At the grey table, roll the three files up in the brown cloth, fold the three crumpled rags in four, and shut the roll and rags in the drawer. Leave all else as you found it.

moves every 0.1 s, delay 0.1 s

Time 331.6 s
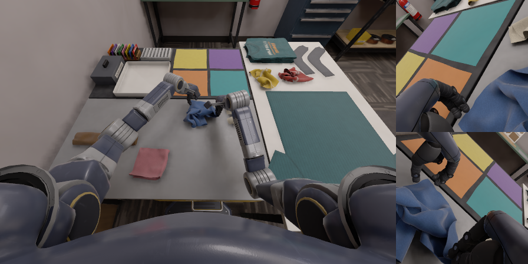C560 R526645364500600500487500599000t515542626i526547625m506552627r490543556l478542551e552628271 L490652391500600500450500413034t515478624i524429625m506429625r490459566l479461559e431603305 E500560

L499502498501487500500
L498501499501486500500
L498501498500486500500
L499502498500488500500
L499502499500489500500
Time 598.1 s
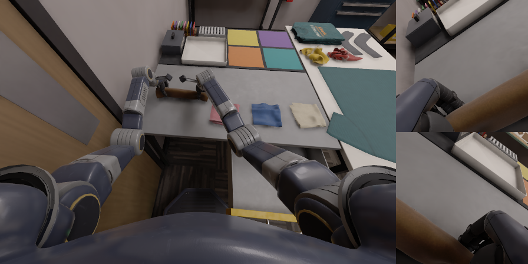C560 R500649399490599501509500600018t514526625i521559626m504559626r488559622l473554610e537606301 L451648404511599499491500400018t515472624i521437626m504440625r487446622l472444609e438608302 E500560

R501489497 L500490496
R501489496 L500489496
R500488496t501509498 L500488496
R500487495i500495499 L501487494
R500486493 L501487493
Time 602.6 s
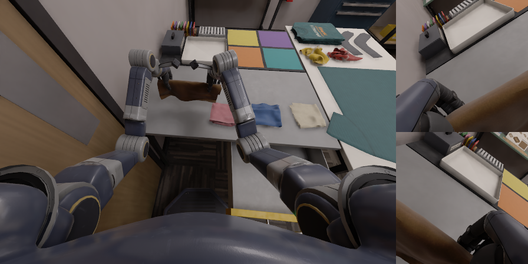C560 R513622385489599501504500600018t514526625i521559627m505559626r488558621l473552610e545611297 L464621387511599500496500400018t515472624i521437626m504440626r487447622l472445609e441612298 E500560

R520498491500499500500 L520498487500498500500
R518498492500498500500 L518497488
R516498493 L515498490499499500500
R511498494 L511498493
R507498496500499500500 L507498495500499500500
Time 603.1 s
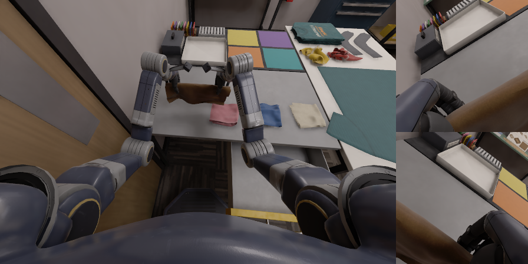C560 R523621381489599501501499600018t514526625i521559627m505559626r488558621l473552610e550615294 L473621382510599499498500400018t515472624i521437626m504440626r487447622l472445609e445614296 E500560

hold
hold
hold
hold
hold
hold
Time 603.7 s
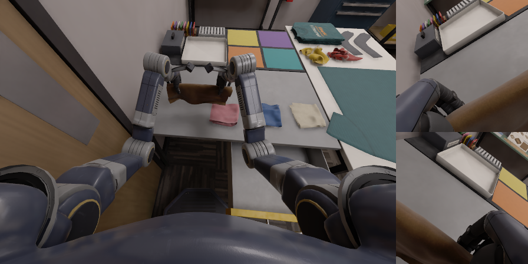C560 R524621380489599500500500600018t514526625i521559627m505559626r488558621l473552610e550615293 L474621381510599500499500400018t515472624i521437626m504440626r487447622l472445609e445614295 E500560

hold
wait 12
B500499500
B499498500
B499496500
B499495499
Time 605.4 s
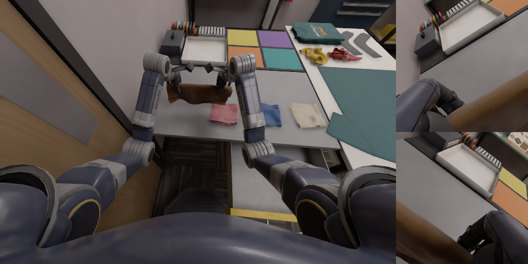C560 R524621380489599500500500600018t514526625i521559627m505559626r488558621l473552610e550615293 L475621381510599500499500400018t515472624i521437626m504440626r487447622l472445609e445614295 E500560

B498494499
R500499499 B498494499
B498493499
B498492499
B497491499
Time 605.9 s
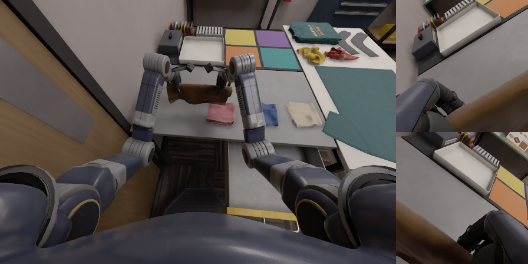C560 R524621380489599500501500600018t514526625i521559627m505559626r488558621l473552610e550615293 L475621381510599500499500400018t515472624i521437626m504440626r487447622l472445609e445614295 E500560

B497491499
B497490499
B497490499
B497490499
B498490499
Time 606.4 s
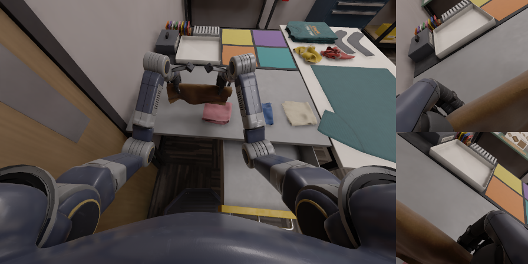C560 R524621380489599500500500600018t514526625i521559627m505559626r488558621l473552610e550615293 L474621381510599500499500400018t515472624i521437626m504440626r487447622l472445609e445614295 E500560

B498491499
B497491499
B497491499
B498492499
B498493499
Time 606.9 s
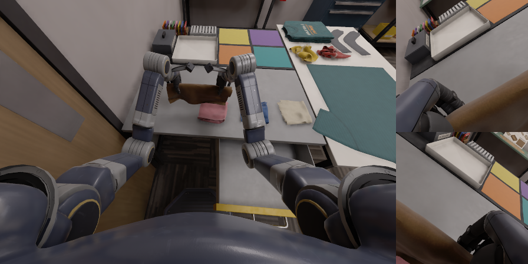C560 R524621380489599500500500600018t514526625i521559627m505559626r488558621l473552610e550615293 L474621381510599500499500400018t515472624i521437626m504440626r487447622l472445609e445614295 E500560

B498493500
B498494500
B499496499
B499497499
B499498500
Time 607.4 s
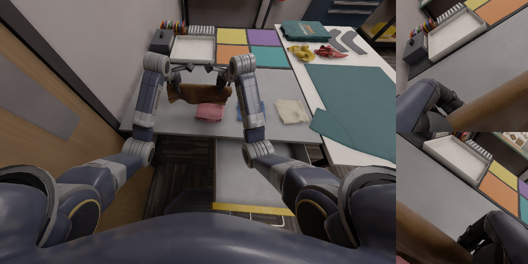C560 R524621380489599500500500600018t514526625i521559627m505559626r488558621l473552610e550615293 L474621381510599500499500400018t515472624i521437626m504440626r487447622l472445609e445614295 E500560

hold
B500499500
B500498500
B499497500
B499496499
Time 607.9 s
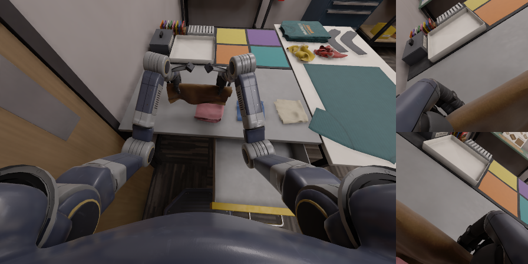C560 R524621380489599500500500600018t514526625i521559627m505559626r488558621l473552610e550615293 L475621381510599500499500400018t515472624i521437626m504440626r487447622l472445609e445614295 E500560

B499495499
B498495499
B498494500
B498492499
B498491499
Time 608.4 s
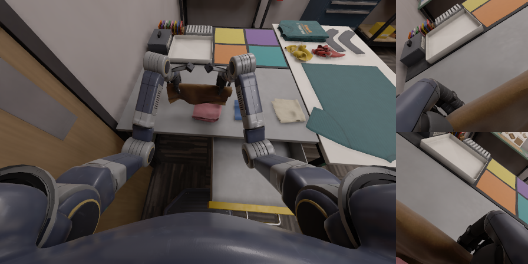C560 R524621380489599500500500600018t514526625i521559627m505559626r488558621l473552610e550615293 L475621381510599500499500400018t515472624i521437626m504440626r487447622l472445609e445614295 E500560

B497491499
B497491499
B497491499
B497490499
B497490499
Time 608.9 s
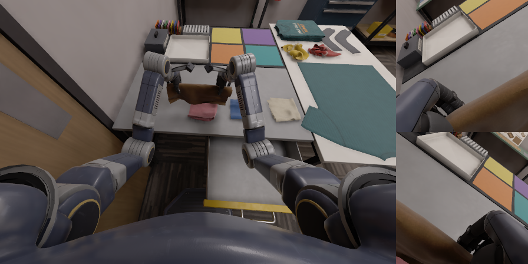C560 R524621380489599500500500600018t514526625i521559627m505559626r488558621l473552610e550615294 L474621381510599500499500400018t515472624i521437626m504440626r487447622l472445609e445614295 E500560

B497490499
B498491499
B498491499
B498492499
B497492499
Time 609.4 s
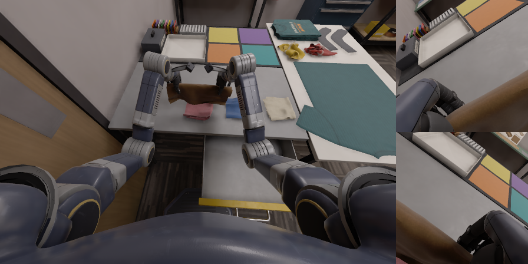C560 R524621380489599500501500600018t514526625i521559627m505559626r488558621l473552610e550615293 L474621381510599500499500400018t515472624i521437626m504440626r487447622l472445609e445614295 E500560

B498493499
B498494499
B499496500
B499497500
B499498500
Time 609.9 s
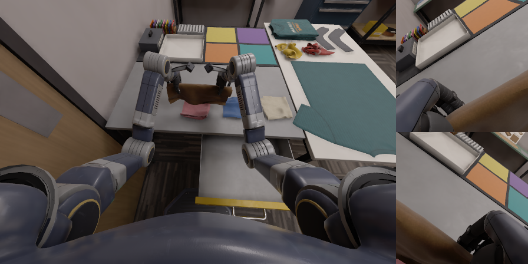C560 R524621380489599500500500600018t514526625i521559627m505559626r488558621l473552610e550615293 L474621381510599500499500400018t515472624i521437626m504440626r487447622l472445609e445614295 E500560

hold
B500499500
B500498500
B499497499
B499496499
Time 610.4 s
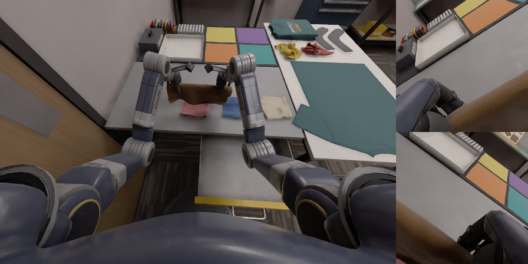C560 R524621380489599500500500600018t514526625i521559627m505559626r488558621l473552610e550615293 L475621381510599500499500400018t515472624i521437626m504440626r487447622l472445609e445614295 E500560

B499495500
B498495500
B498494499
B498492499
B498491499
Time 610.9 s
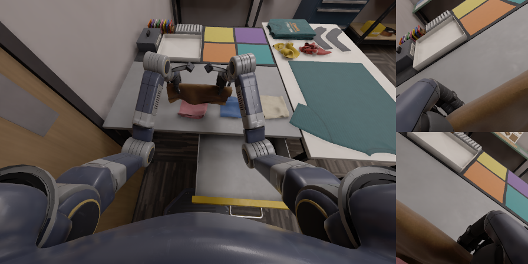C560 R524621380489599500501500600018t514526625i521559627m505559626r488558621l473552610e550615293 L475621381510599500499500400018t515472624i521437626m504440626r487447622l472445609e445614295 E500560

B497491499
B497491499
B497490499
B497490499
B497490499
